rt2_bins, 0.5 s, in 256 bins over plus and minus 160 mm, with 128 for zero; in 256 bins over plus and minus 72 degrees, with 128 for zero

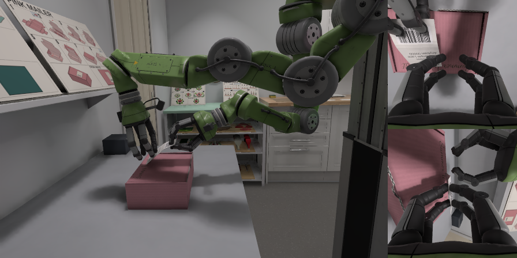R 514 -19 1012, 90 13 -42, 42 1 91, 0, tips 19 -11 145, 18 1 143, -18 4 144, -18 -9 145. L 579 49 1000, -21 0 -98, -3 100 1, 24, tips 19 20 146, 18 -20 147, -18 -20 147, -18 20 147. Base. Camera 376 718 1215, 9 -97 -22, -100 -8 -4

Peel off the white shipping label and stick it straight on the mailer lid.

0 127 129 122 127 128 126 255 128 128 128 128 128 128 128 128 128 128 128 128 124 110 125 127 131 128 207 128 128 128 128 128 128 128 128 128 128 128 128 128 128 128
